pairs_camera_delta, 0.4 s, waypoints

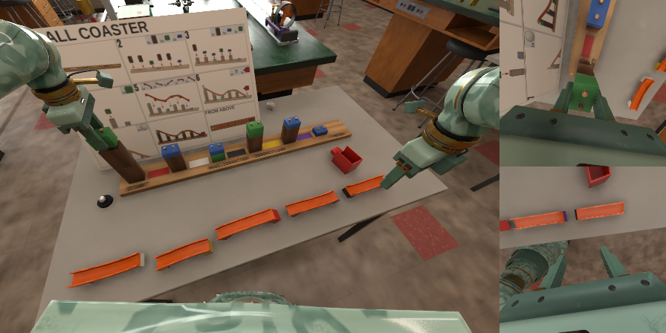R 343 26 433, 1 59 80, 92 -33 23, 64. L -381 -72 486, 0 58 81, 32 77 -55, 35. Base. Head 1 54. Camera 1320, 0 -59 -81

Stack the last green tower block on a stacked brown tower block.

R: position x=+0 y=+0 z=+0 | L: position x=+0 y=+6 z=+8 grip=-13 | base forward=+0 left=+0 turn_left=+0.0
